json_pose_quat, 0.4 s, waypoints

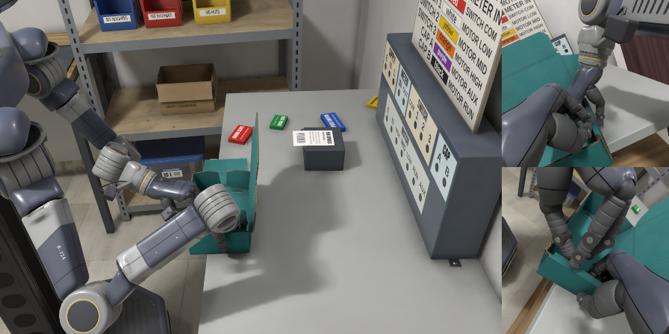R 439 -261 827, 0 -6 -100, 29 96 -6, 3, tips 14 39 123, 20 57 125, 3 58 123, -12 59 121, -27 61 109. L 385 -235 882, 33 -42 -85, -85 26 -46, 0, tips 15 -44 119, 21 -53 126, 4 -50 126, -12 -51 122, -27 -53 109. Base. Camera 340 -992 1614, 18 77 -61, 96 -26 -4
{"right": {"position": [0.439, -0.261, 0.827], "rotation": [0.003, 0.146, 0.989, -0.029], "gripper": 0.003, "thumb": [0.014, 0.039, 0.123], "index": [0.020, 0.057, 0.125], "middle": [0.003, 0.058, 0.123], "ring": [-0.012, 0.059, 0.121], "little": [-0.027, 0.061, 0.109]}, "left": {"position": [0.385, -0.235, 0.882], "rotation": [0.019, -0.543, 0.794, -0.275], "gripper": 0.000, "thumb": [0.015, -0.044, 0.119], "index": [0.021, -0.053, 0.126], "middle": [0.004, -0.050, 0.126], "ring": [-0.012, -0.051, 0.122], "little": [-0.027, -0.053, 0.109]}, "base": [0.000, 0.000, 0.000]}

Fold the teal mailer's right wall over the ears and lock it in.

{"right": {"position": [0.440, -0.262, 0.815], "rotation": [-0.003, 0.147, 0.989, -0.030], "gripper": 0.000, "thumb": [0.020, 0.069, 0.108], "index": [0.020, 0.041, 0.118], "middle": [0.004, 0.052, 0.121], "ring": [-0.012, 0.056, 0.120]}, "left": {"position": [0.387, -0.236, 0.871], "rotation": [0.019, -0.544, 0.795, -0.267], "thumb": [0.018, -0.063, 0.110], "index": [0.019, -0.032, 0.116], "middle": [0.005, -0.041, 0.120], "ring": [-0.012, -0.052, 0.122], "little": [-0.027, -0.054, 0.109]}}
